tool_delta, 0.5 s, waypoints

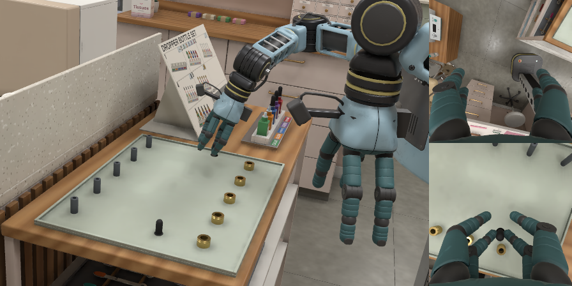R 39 494 1210, -35 94 -1, 0 1 100, 29, tips 19 -22 131, 19 23 131, -19 12 133, -19 -14 133. L 192 297 581, 0 100 0, -6 0 100, 112, tips 19 66 131, 19 -66 131, -19 -66 131, -19 66 131. Base. Camera 1459, 4 38 93, 99 -10 0

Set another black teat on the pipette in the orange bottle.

R455631449493499516500t500500500i500500500m500493498r500507498 L500501500500500500500 B500500500
